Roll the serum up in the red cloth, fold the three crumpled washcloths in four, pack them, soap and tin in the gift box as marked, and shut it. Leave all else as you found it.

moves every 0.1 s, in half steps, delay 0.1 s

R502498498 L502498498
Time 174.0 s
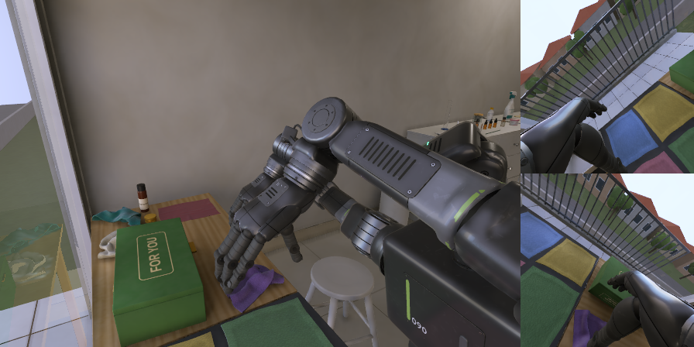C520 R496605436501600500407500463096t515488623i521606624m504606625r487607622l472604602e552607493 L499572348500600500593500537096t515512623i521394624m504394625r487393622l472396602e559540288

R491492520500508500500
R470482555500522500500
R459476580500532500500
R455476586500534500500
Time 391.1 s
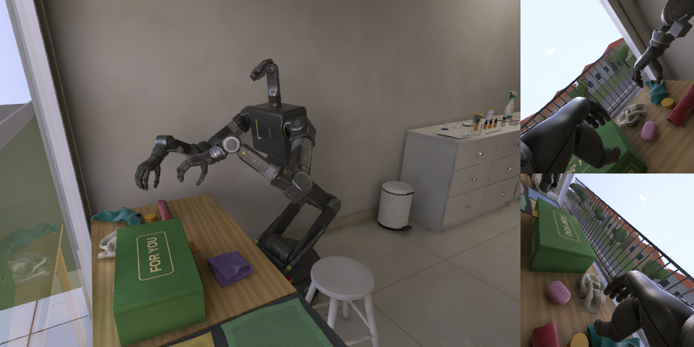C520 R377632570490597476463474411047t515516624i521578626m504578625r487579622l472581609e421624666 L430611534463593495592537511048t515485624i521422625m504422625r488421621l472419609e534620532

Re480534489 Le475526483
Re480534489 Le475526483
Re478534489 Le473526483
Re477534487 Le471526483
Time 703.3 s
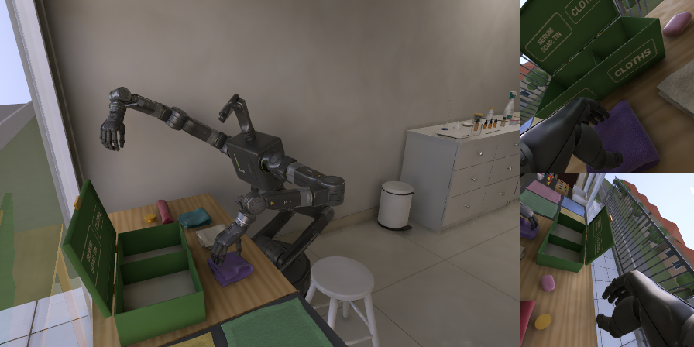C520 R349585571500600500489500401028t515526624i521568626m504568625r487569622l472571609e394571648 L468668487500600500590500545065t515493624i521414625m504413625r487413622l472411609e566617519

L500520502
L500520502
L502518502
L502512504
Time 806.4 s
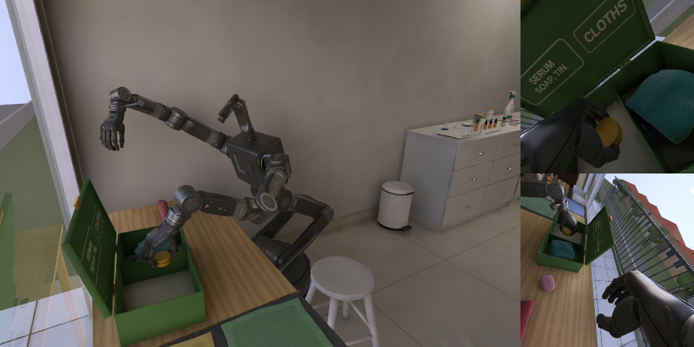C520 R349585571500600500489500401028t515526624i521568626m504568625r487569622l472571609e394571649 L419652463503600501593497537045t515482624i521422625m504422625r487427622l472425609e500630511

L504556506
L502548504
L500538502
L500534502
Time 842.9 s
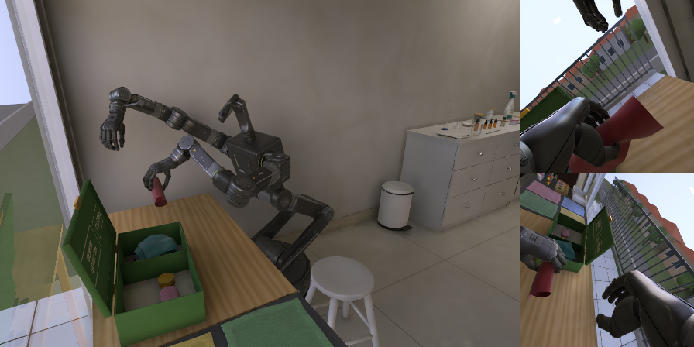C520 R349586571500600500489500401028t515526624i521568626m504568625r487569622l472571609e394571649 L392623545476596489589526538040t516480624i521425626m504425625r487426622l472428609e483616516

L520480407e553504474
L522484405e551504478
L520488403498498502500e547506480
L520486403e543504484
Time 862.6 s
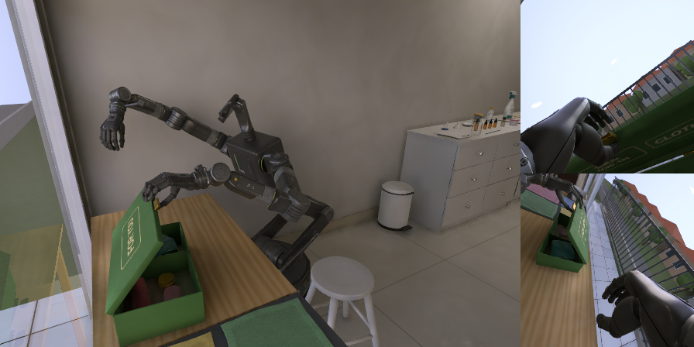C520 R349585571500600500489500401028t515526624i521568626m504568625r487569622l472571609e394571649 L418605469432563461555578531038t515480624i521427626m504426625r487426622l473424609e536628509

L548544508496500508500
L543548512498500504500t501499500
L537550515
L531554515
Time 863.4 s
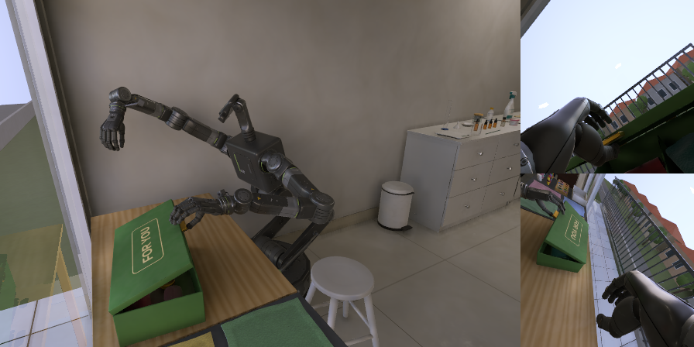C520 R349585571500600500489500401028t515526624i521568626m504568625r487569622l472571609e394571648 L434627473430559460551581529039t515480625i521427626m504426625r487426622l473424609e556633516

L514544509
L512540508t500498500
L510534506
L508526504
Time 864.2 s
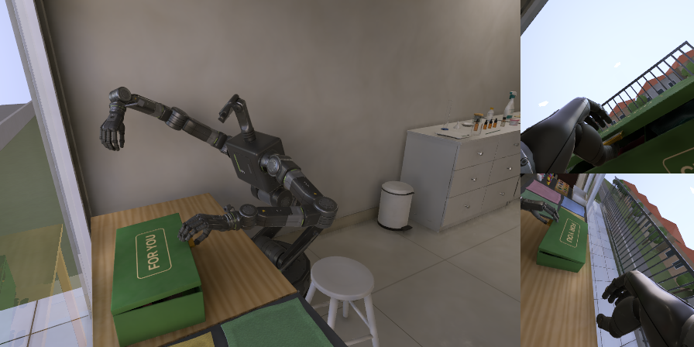C520 R349585571500600500489500401028t515526624i521568626m504568625r487569622l472571609e394571648 L437641474430559460551581529037t515479624i521427626m504426625r487426622l473424609e559641520

L502508502
L502508502t500499500
L500508502
L500508504
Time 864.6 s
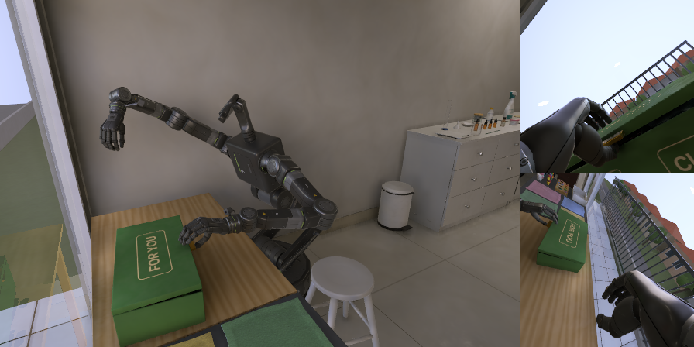C520 R349585571500600500489500401028t515526624i521568626m504568625r487569622l472571609e394571648 L437644474430559460551581529038t515479624i521427626m504426625r487426622l473424609e559644521

L500508504t500500501
L502506504
L502504502
L502502502
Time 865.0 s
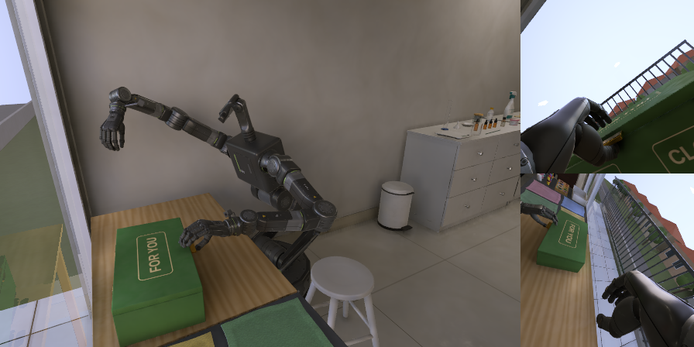C520 R349585571500600500489500401028t515526624i521568626m504568625r487569622l472571609e394571648 L438646474430559460551581529038t515480625i521427626m504426625r487426622l473424609e559645522

L502504504
hold
hold
hold
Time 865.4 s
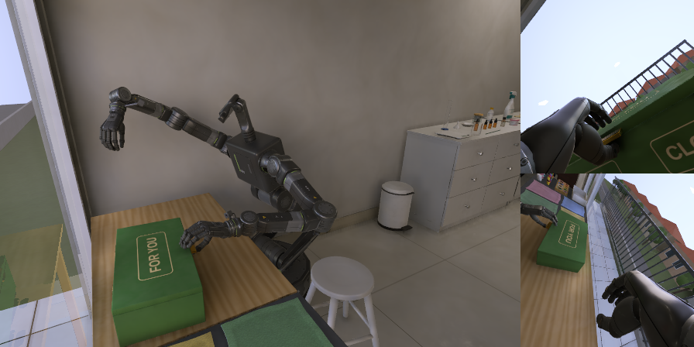C520 R349585571500600500489500401028t515526624i521568626m504568625r487569622l472571609e394571648 L438647475430559460551581529038t515479625i521427626m504426625r487426622l473424609e559646522

L500500502
L500504502
L502506502
L502506502
L502506504
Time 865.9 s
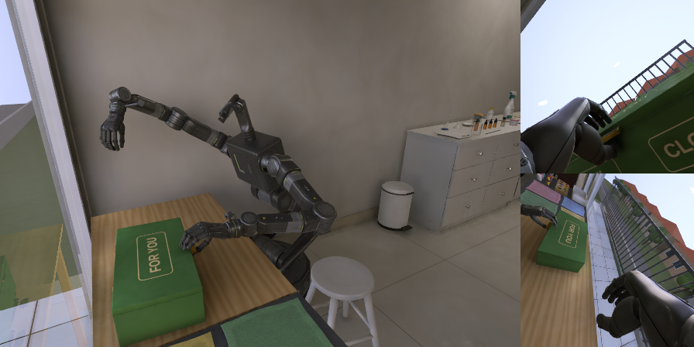C520 R349585571500600500489500401028t515526624i521568626m504568625r487569622l472571609e394571648 L438649474430559460551581529038t515479625i521427626m504426625r487426622l473424609e559647522

L502506504
hold
Li500501499
Li500502499m500502500
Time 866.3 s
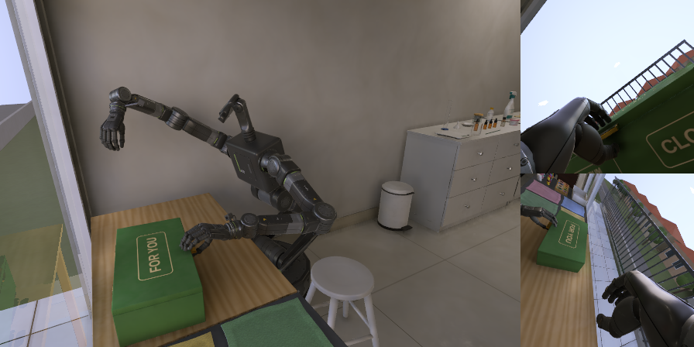C520 R349585571500600500489500401028t515526624i521568626m504568625r487569622l472571609e394571648 L438649475429558460550581529039t515479625i521425626m504425625r487426622l473424609e559648523

hold
Lm500503500
Li500503500
Rt500497500i500503500m500502500r500503500l500503500
Rt500492500i500508500m500508500r500508500l500508500 L502498502
Rt500498500i500502500m500502500r500502500l500502500 L504494504m501504499
Rt500494500i500505500m500506500r500505500l500505500 L506490506i500503499
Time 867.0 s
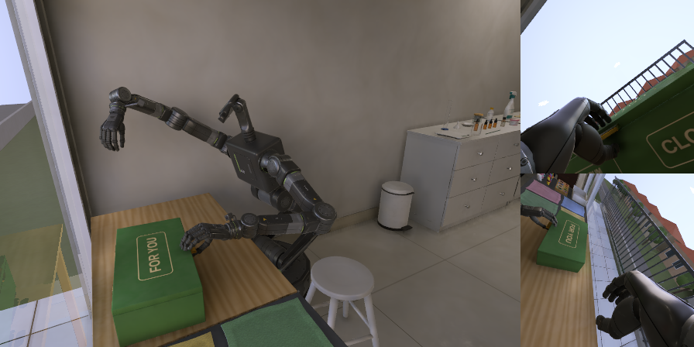C520 R349586571500600500489500401038t515521624i521573626m504573626r487574622l472576609e394571648 L438649475430558460551581529038t515479625i521426625m504426626r487426622l473424609e560648523

Rt500491500i500508500m500508500r500508500l501508500 L510486506
Rt500485500i500515500m500515500r500513500l500515500 L524488511i500501500
Rt500482500i500518500m500517500r500518500l501513499 L541492518i500499500m499499500
Rt500482500i500518500m500518500r500516500l500512497 L547494522i500498501m499498501
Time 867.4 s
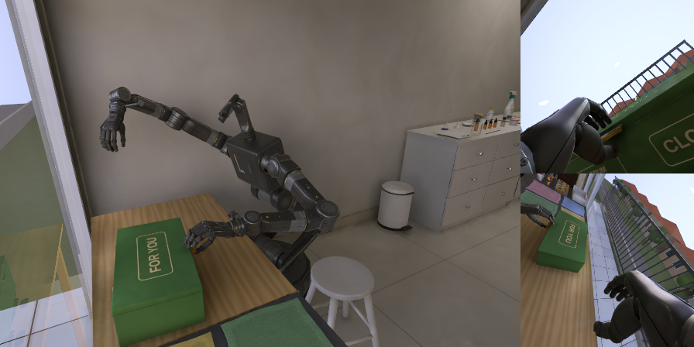C520 R349585571500600500489500401064t515508624i521587626m504586626r487586622l472590609e394571648 L443648477430559460551581529036t515479625i521428625m505429625r487426622l473424609e565646525

Rt501485500i500514500m500518500r500516500l501510496 L547492520500500498500t500502499i500497500m499496500r500499500l500498500
Rt501486498i500510499m500514499r500514500l500509496 L545480518502500494500t500507499i500492500m500491500r500493500l500493500
Ri500508498r500510500l500507497 L539466518506500490500t500502500i500498500m500498500r500499500l500499500
Rt500495499l499507496 L533460521506500488500t500506500i500494500m500495500r500495500l500495500
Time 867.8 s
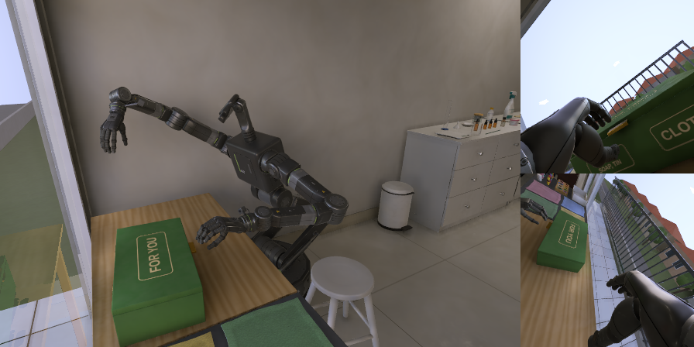C520 R349585571500600500489500401096t515490623i521603625m504605625r487605622l473599605e394571648 L453644480432562461554578531046t515484624i521422625m504422625r487422622l473420609e574637529

L531460521506500488500t500503500i500498500l500498500
L533458519508500488500t500508500i500492500m500492500r500491500l500491500
Rl500501500 L533458517508500488500t501512500i500488500m500488500r500488500l500491499
Rl500501500 L525456515506500490500t501516500i500484500m500484500r500484500l500489497
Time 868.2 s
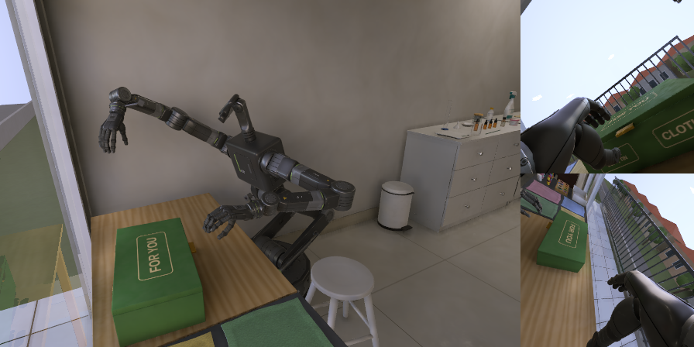C520 R349585571500600500489500401096t515488623i521606624m504606625r487606622l472604602e394571648 L460637484438570464561572535060t515491624i521415625m504415625r487414622l472412609e580626531

L516454509506500490500t501515501i500482500m500482500r500483500l500488495
L510454506506500490500t500516499m500484500r500485500l500488495e494490494
L508456506506500490500m500489500r500489499e490496490
L508454508506500490500i500496499l500495498
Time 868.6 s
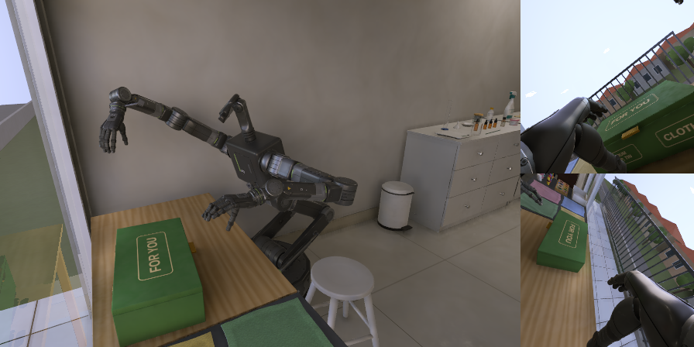C520 R349585571500600500489500401096t515488623i521606624m504606625r487606622l472604602e394571648 L462628486443576468566565538096t515510624i521397625m504395625r487395622l472398604e580623531

L510454508506500490500l499497498
L510454508506500490500
L508458508506500490500t500501500
L504472506
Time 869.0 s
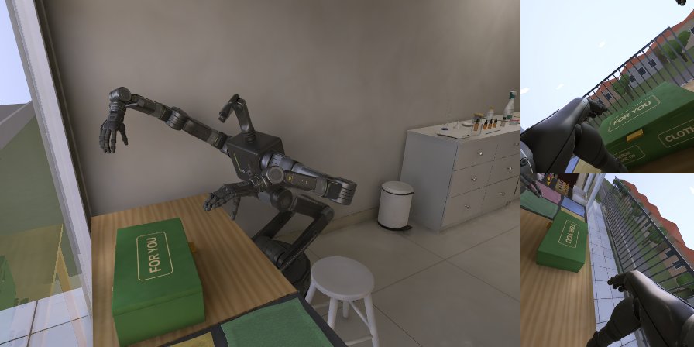C520 R349585571500600500489500401096t515488623i521606624m504606625r487606622l472604602e394571648 L465619487450581471571558540096t515512623i521395625m504394625r487393621l472398604e578622528

hold
hold
hold
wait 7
R502500506
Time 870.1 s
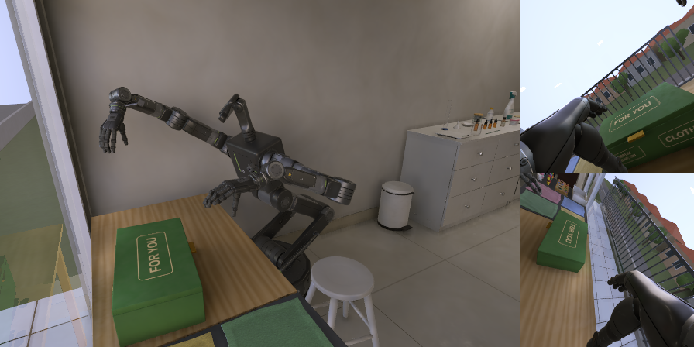C520 R349585571500600500489500401096t515488623i521606624m504606625r487606622l472604602e394571648 L465618487450582471571558541096t515512623i521395625m504394625r487393621l472398604e577621528

hold
hold
hold
hold
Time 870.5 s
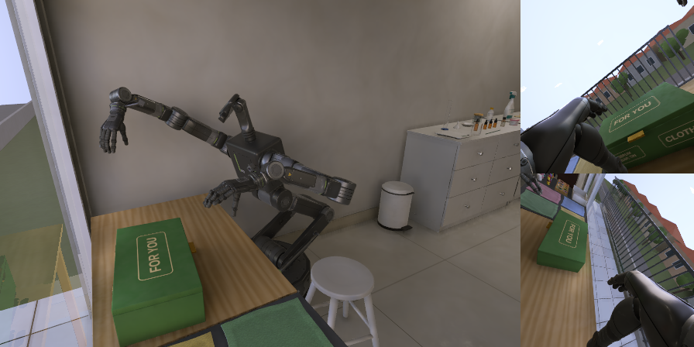C520 R349586571500600500489500401096t515488623i521606624m504606625r487606622l472604602e393571649 L465618487450582471571558541096t515512623i521395625m504394625r487393621l472398604e577621528

hold
hold
hold
hold
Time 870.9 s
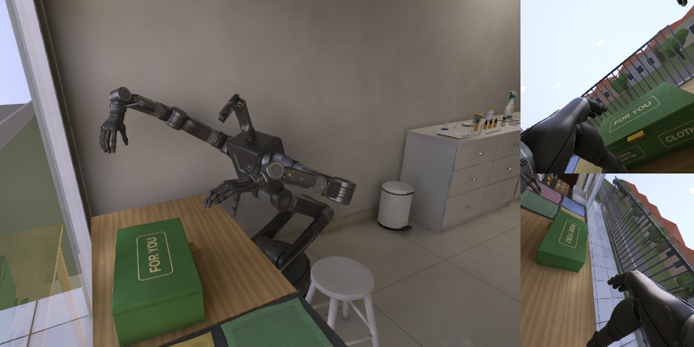C520 R349586571500600500489500401096t515488623i521606624m504606625r487606622l472604602e393571649 L465618487450582471571558541096t515512623i521395625m504394625r487393621l472398604e577621528

hold
hold
hold
hold
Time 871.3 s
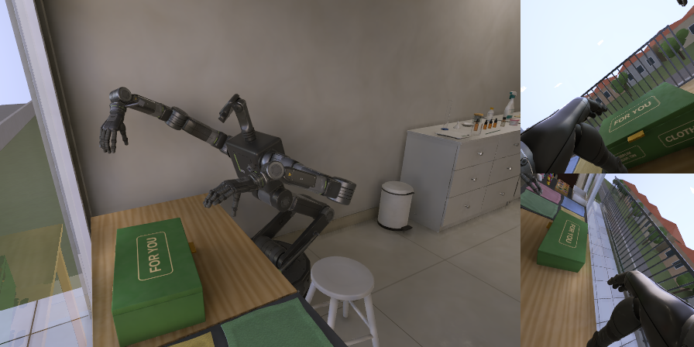C520 R349586571500600500489500401096t515488623i521606624m504606625r487606622l472604602e393571649 L465618487450582471571558541096t515512623i521395625m504394625r487393621l472398604e577621528

done
